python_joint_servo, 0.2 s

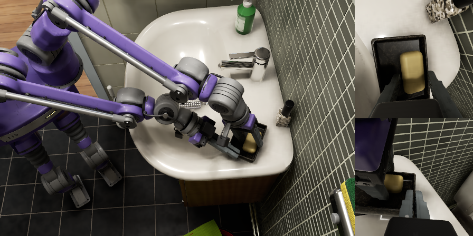R joints -51 59 115 -42 32 43, 562 454 876, 75 43 -50, 50 -87 0, 3. L joints 28 36 110 -2 62 93, 563 514 879, 28 24 -93, 81 46 36, 46. Torso joints 291. Camera 790 160 1774, -41 23 -88, 58 81 -6
right.servo_j([-0.889, 1.023, 2.000, -0.737, 0.566, 0.748])
right.gripper.move(0.003)
left.servo_j([0.489, 0.628, 1.928, -0.026, 1.091, 1.630])
left.gripper.move(0.046)
torso.move(0.291)

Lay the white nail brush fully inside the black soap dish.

right.servo_j([-0.889, 1.022, 2.001, -0.738, 0.565, 0.750])
right.gripper.move(0.000)
left.servo_j([0.489, 0.616, 1.917, -0.026, 1.090, 1.630])
